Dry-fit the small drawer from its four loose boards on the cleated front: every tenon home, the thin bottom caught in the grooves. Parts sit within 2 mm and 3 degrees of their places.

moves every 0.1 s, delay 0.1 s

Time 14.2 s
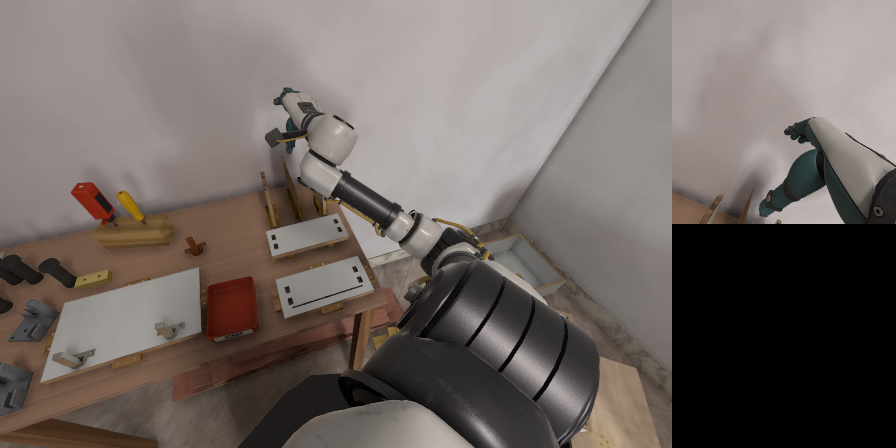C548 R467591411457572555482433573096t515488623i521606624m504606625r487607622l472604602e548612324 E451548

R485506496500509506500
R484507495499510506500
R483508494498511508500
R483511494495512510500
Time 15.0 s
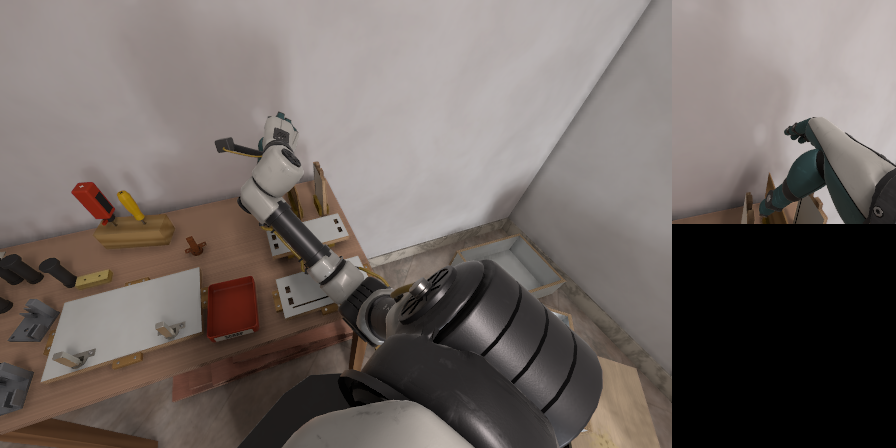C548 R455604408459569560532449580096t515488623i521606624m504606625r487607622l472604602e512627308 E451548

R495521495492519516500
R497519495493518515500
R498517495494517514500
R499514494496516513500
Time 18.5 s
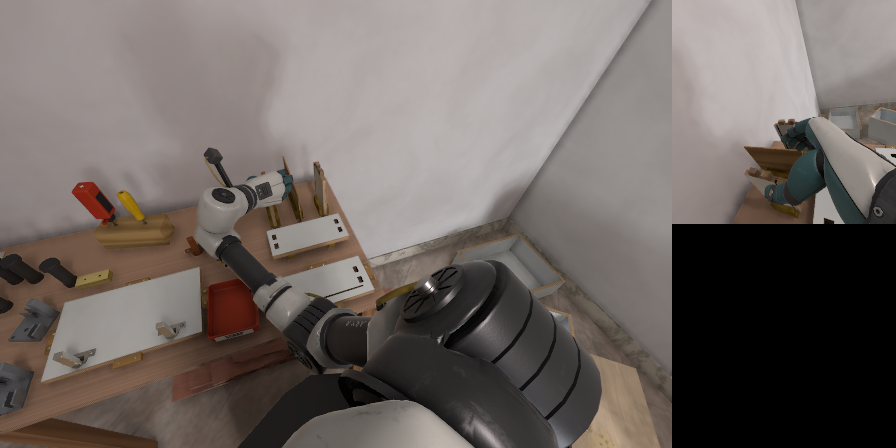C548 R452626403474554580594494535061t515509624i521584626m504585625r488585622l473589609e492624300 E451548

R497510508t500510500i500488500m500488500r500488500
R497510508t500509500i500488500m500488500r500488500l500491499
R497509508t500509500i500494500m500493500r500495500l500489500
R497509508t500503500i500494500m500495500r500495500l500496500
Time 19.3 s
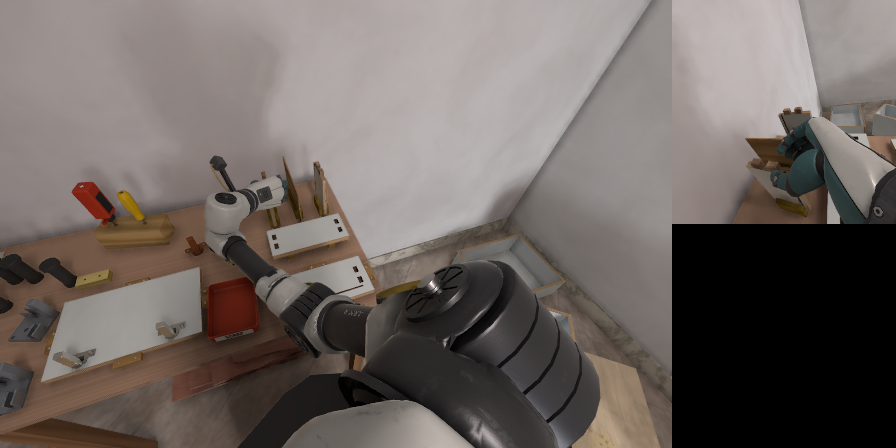C548 R449636411474554580594494534024t515527624i521565625m504567625r488567622l472569609e490621305 E451548

R497509508t500505499i500498500m500498500
R497509508t501508498i500496499m500498499
R497509508t500498500i500502500m500500501
R497510508t500495502m500501501
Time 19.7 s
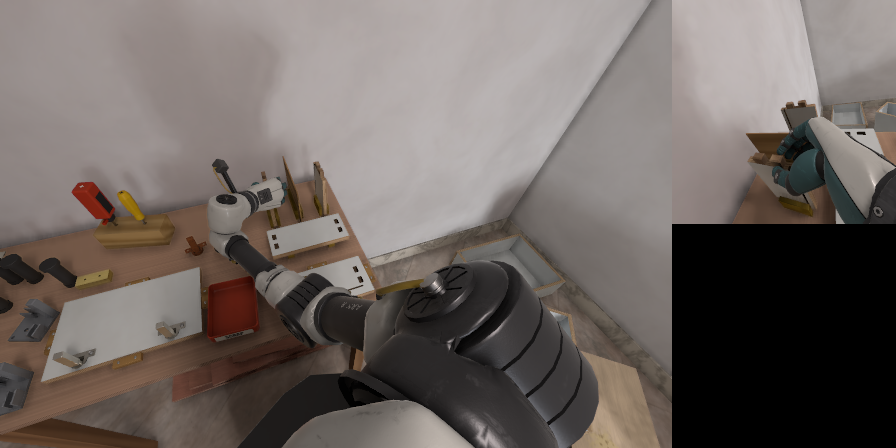C548 R448641415474554580594494534014t516534622i521561624m504564624r488566622l472568609e488618309 E451548

R497510508i500504501
R497508507t500498501
R498506505t500506500i500496501m500495500r500495500l500495500
R499504503i500496500
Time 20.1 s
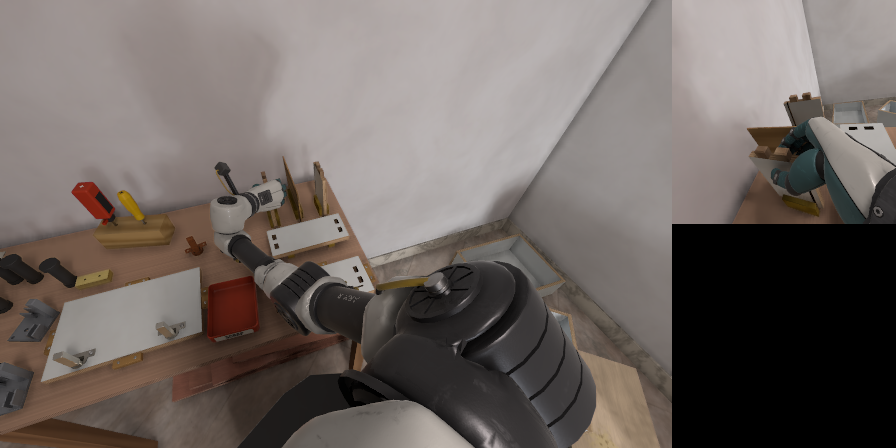C548 R447646419474554580594494535022t515528625i521566625m504565626r488566622l472568609e486614312 E451548

R499501502t500506500i500494500m500494500r500494500l500495500
R499499500t500505500i500494500m500494500r500494500l500495500
Rt500505500i500495500m500494500r500494500l500495500
Rt500501499i500498499m500499499r500493500l500494500
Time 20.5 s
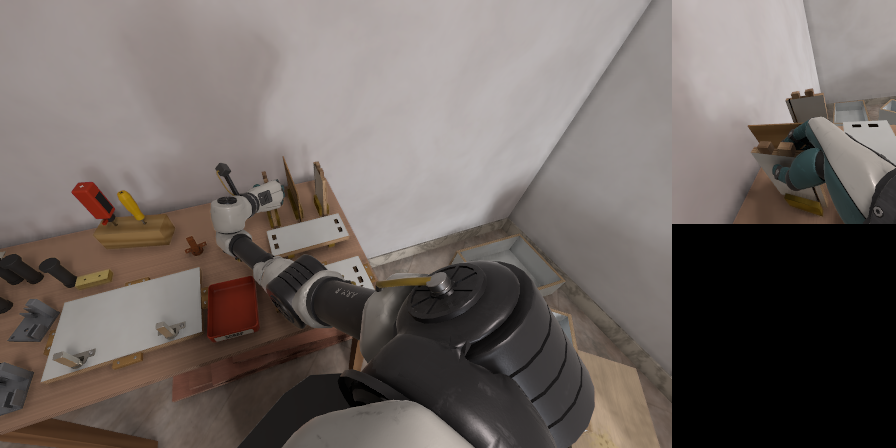C548 R446647420474554580594494535009t515534625i521559626m504558626r488558622l472561609e485613313 E451548

Rt500507498i500497499m500499499l500495500
Rt501512496i500495498m500498498r500498499
Rt501516495i500494498m500497499r500497499
Rt501515495
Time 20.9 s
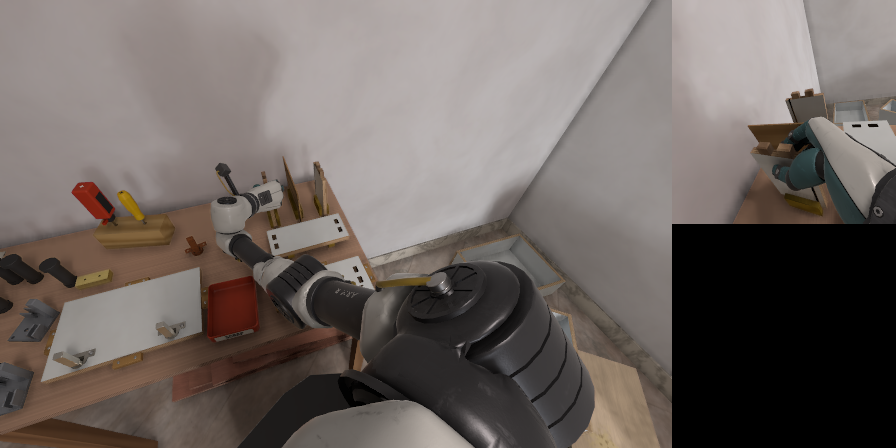C548 R446647420474554580594494535007t516535625i521558626m504557625r487555622l472555609e485613313 E451548

Ri499493498m500497499r501497499l500499500
Rr501496498
hold
Rl501499500
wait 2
R501493499
R501487498
R500475499
R500466498
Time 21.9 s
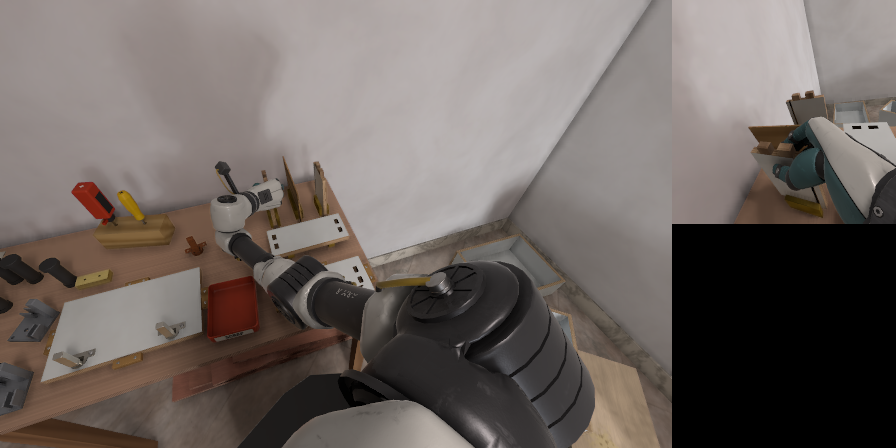C548 R447645420474554580594494535007t515535625i521558626m504557625r487555622l472554610e486613313 E451548

R501460497
R503464494
R509473487
R517483479
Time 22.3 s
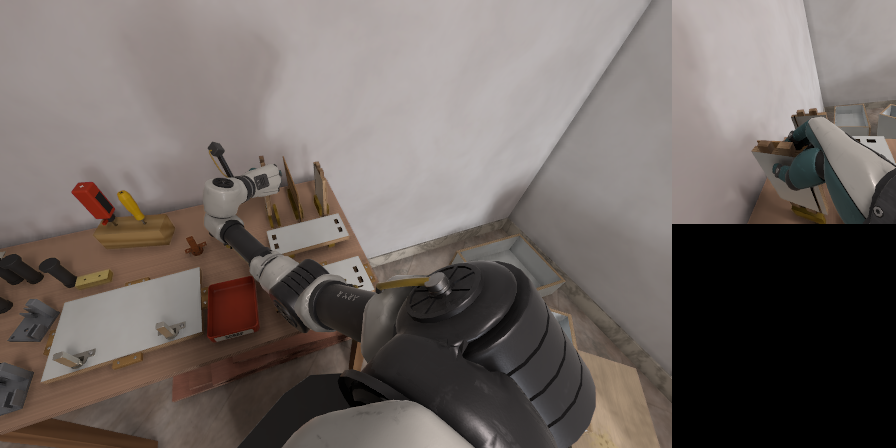C548 R447630419474554580594494535007t516535624i521559626m504557625r487554622l473554610e487616311 E451548

R526492468
R533495461
R536497458t499513495r500498499
R537498457
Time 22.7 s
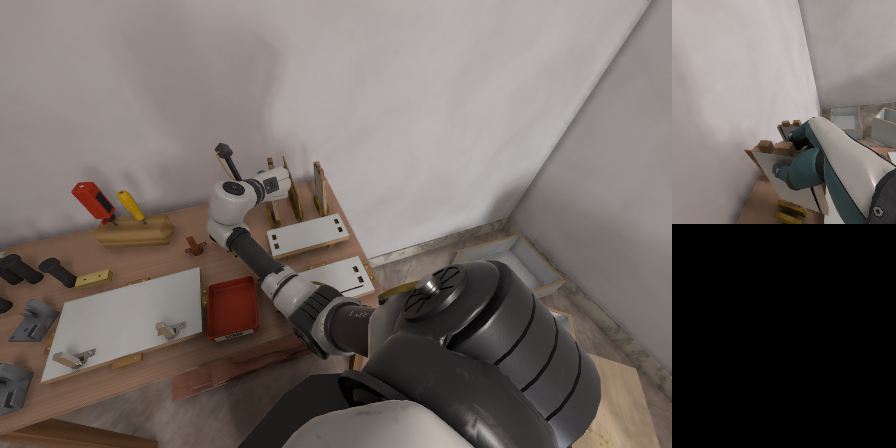C548 R457627408474554580594494535007t516536624i521559626m504557625r487554622l473554610e496625302 E451548

R539499459
R541500462501500499500
R544501465
R546502467
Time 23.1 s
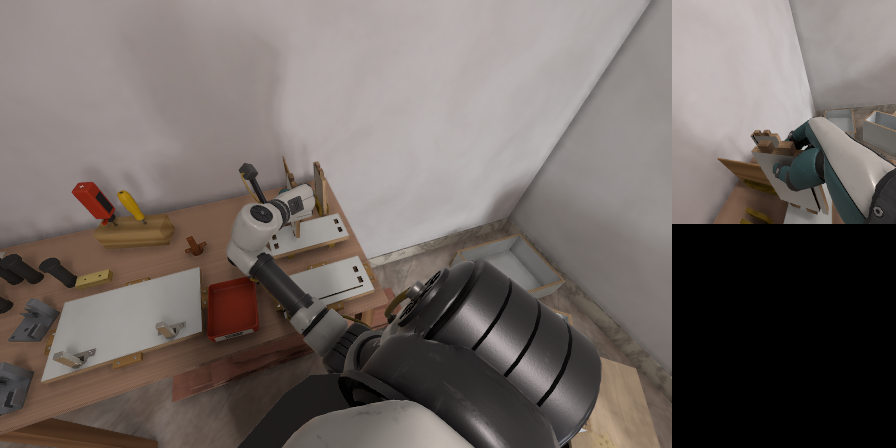C548 R476627389474554580593494535007t516535624i521559626m504557625r487554622l473554610e516635286 E451548

R547502468501499499500
R546501468
R545501468
R544502468500500499500
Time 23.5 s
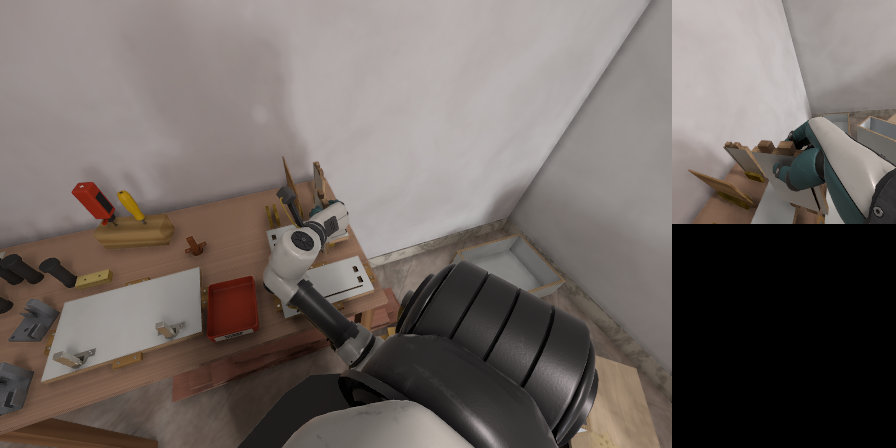C548 R493628378473554580593493536007t516535624i521559626m504557625r487555622l473554610e533637278 E451548

R541504471500499499500
R536506475
R526511482
R515515489500500499500
